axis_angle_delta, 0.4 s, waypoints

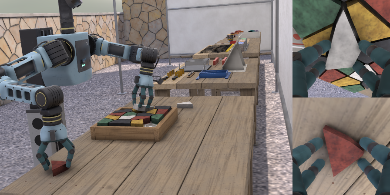R 198 -609 28, -1 0 -100, 94 34 0, 51, tips 19 -33 131, 19 34 131, -19 34 131, -19 -35 131. L 395 -109 97, -21 -14 -97, 58 -82 0, 37, tips 19 32 131, 19 -22 131, -19 -32 131, -19 25 131. Base. Camera 694 -1665 464, -17 96 -21, 98 16 -7

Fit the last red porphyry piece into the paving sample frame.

right position: 0.0 0.1 0.0; rotation: -0.38 -0.89 0.26 0.1; gripper: 3.6; thumb: 0.0 0.8 0.0; index: 0.0 -0.9 0.0; middle: 0.0 -0.8 0.0; ring: 0.0 0.8 0.0
left position: 0.0 0.0 -0.9; rotation: -0.29 -0.90 0.34 0.2; gripper: 2.2; thumb: 0.0 -0.1 0.0; index: 0.0 0.4 -0.1; middle: 0.0 0.5 0.0; ring: 0.0 -0.7 -0.1
base: 0.0 0.0 0.0
